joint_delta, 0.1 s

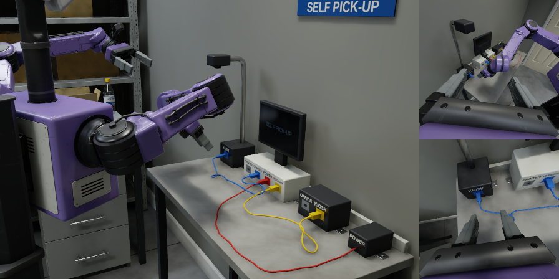R joints 109 17 67 89 -80 -95 -48, 614 -79 106, 53 -29 -80, -47 -88 0, 50. L joints 139 53 52 85 20 -77 124, 545 162 377, 10 -91 -39, -99 -6 -10, 94. Torso joints 661. Camera -506 -898 563, 78 55 -30, 58 -81 0

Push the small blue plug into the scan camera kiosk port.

R501504505498516499489500
